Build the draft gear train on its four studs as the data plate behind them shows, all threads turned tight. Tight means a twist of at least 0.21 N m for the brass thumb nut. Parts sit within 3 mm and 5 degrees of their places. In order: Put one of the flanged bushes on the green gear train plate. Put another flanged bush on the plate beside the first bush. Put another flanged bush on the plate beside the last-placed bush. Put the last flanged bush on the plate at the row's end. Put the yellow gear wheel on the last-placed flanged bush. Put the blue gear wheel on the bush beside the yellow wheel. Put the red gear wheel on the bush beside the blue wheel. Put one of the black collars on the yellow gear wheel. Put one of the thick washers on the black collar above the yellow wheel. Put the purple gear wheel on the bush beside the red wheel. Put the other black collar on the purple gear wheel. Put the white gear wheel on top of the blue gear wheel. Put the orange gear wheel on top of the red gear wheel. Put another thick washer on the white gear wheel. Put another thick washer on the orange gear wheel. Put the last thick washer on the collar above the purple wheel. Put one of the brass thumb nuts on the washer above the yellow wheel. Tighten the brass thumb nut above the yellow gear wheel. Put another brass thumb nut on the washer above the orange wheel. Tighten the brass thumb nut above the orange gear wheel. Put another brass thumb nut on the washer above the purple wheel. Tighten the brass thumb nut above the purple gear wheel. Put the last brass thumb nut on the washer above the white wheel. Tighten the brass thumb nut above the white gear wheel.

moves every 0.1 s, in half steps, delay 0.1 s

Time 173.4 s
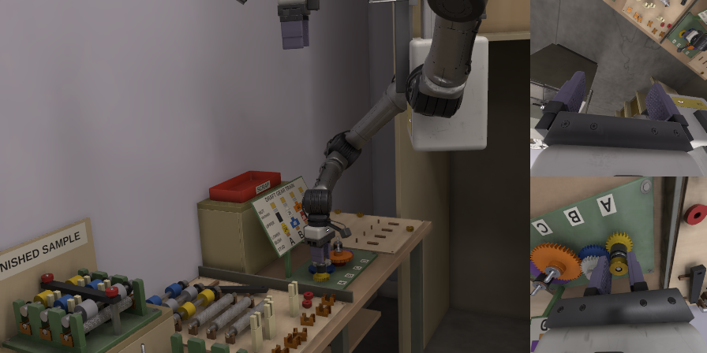C513 R529670683500600500442500418027e556603756 L513508557500600500517500598094e585485525

hold
R496502501500546500500
R496502501500590500500e528526495
R496502501500614500500
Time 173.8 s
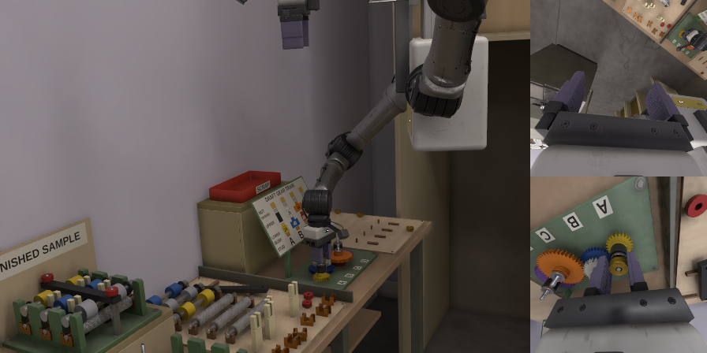C513 R529670683500600500421500439027e559605756 L513508557500600500517500598094e585485525

R496502501500616500500
R496502501500618500500
R496502501500618500500
R498502500500618500500
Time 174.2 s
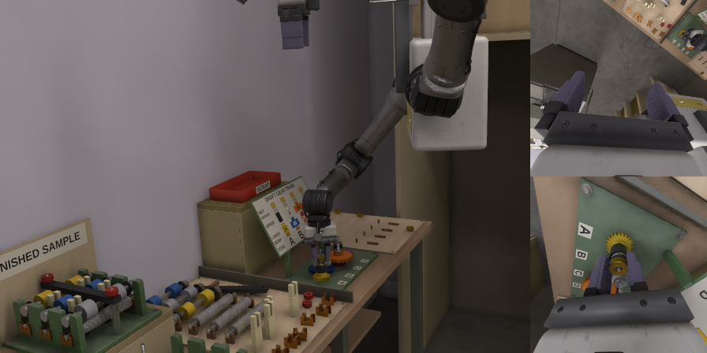C513 R529670682500600500401500515027e568613753 L513508557500600500517500599094e585485525

R498502500500618500500
R498502500500618500500
R498502500500618500500
R498502500500616500500
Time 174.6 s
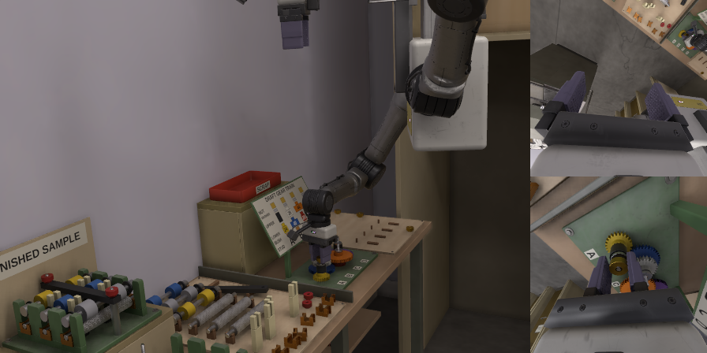C513 R528670683500600500444500583027e578621747 L513508557500600500517500599094e585485525

R498502500500616500500
R498502500500618500500e545530458
R498502500500618500500
R500502500500618500500
